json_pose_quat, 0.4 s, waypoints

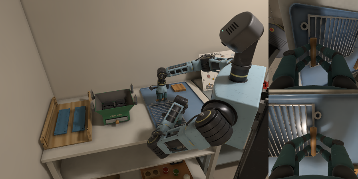R 527 -303 50, 0 0 -100, 71 -71 0, 9, tips 19 -12 130, 19 13 130, -19 13 131, -19 -12 130. L 352 -125 50, 24 -24 -94, 66 -67 34, 9, tips 19 13 130, 19 -12 131, -19 -12 131, -19 13 131. Base. Camera 13 743 897, 49 -68 -54, -83 -55 -6
{"right": {"position": [0.527, -0.303, 0.050], "rotation": [0.000, -0.924, -0.382, 0.001], "gripper": 0.009, "thumb": [0.019, -0.012, 0.130], "index": [0.019, 0.013, 0.130], "middle": [-0.019, 0.013, 0.131], "ring": [-0.019, -0.012, 0.130]}, "left": {"position": [0.352, -0.125, 0.050], "rotation": [0.160, 0.911, 0.373, 0.067], "gripper": 0.009, "thumb": [0.019, 0.013, 0.130], "index": [0.019, -0.012, 0.131], "middle": [-0.019, -0.012, 0.131], "ring": [-0.019, 0.013, 0.131]}, "base": [0.000, 0.000, 0.000]}

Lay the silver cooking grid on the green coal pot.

{"right": {"position": [0.528, -0.303, 0.066], "rotation": [0.000, -0.925, -0.381, 0.000], "gripper": 0.000, "thumb": [0.019, 0.011, 0.117], "index": [0.019, -0.019, 0.109], "middle": [-0.019, -0.022, 0.108], "ring": [-0.019, 0.022, 0.108]}, "left": {"position": [0.351, -0.125, 0.066], "gripper": 0.000, "thumb": [0.019, -0.009, 0.118], "index": [0.019, 0.022, 0.108], "middle": [-0.019, 0.022, 0.108], "ring": [-0.019, -0.022, 0.108]}}
